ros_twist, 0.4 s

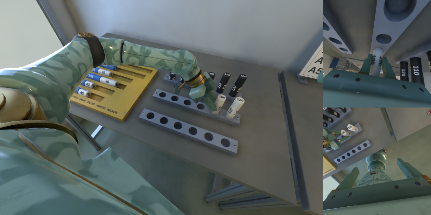R 399 -100 354, 0 0 -100, 0 -100 0, 110. L 538 91 55, 18 -67 -72, 97 26 0, 29. Base. Head 38 52. Camera 144 46 470, 49 38 -79, 61 -79 0

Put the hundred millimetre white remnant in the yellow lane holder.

right_twist: {linear: {x: 0.000, y: 0.000, z: 0.000}, angular: {x: 0.00, y: 0.00, z: 0.00}}
right_gripper: {position: 0.110}
left_twist: {linear: {x: 0.000, y: 0.050, z: 0.087}, angular: {x: 0.17, y: 0.05, z: -0.02}}
left_gripper: {position: 0.000}
cmd_vel: {linear: {x: 0.000, y: 0.000}, angular: {z: 0.000}}
head: {pan: 0.00, tilt: 0.00}
